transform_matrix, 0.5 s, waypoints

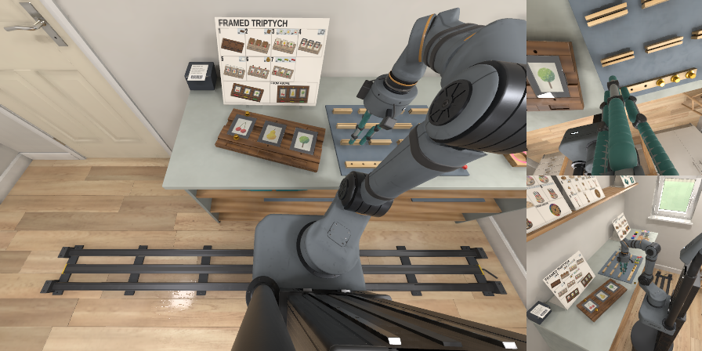R 405 -140 90, 1 1 -100, 48 -88 -1, 26. Base. Camera 4 170 564, 46 1 -89, 3 -100 0
matrix: 0.878 0.479 0.006 0.405 0.479 -0.878 0.010 -0.140 0.010 -0.006 -1.000 0.090; gripper: 0.026
base: 0.000 0.000 0.000

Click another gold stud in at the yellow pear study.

matrix: 0.852 0.524 0.006 0.350 0.524 -0.852 0.001 -0.268 0.006 0.002 -1.000 0.067
